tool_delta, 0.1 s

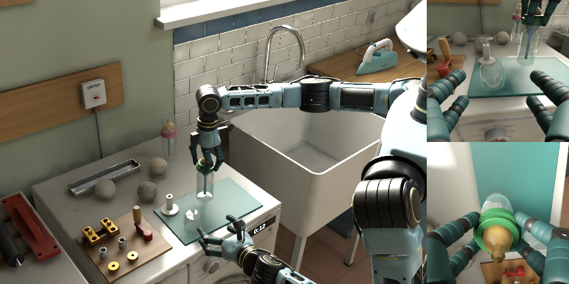R 3 795 1091, -1 100 -2, 53 -1 -85, 38, tips 19 -27 130, 19 27 130, -19 27 130, -19 -28 130. L 36 853 870, -53 20 83, 84 -1 54, 75, tips 19 46 131, 19 -46 131, -19 -46 131, -19 46 131. Base. Camera 1785, 2 55 84, 100 -3 0

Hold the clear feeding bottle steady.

R500500505500500494485t499517495i501471489m501471489r501531488 L500500500500500500501t500500500i500499500m500499500r500501500
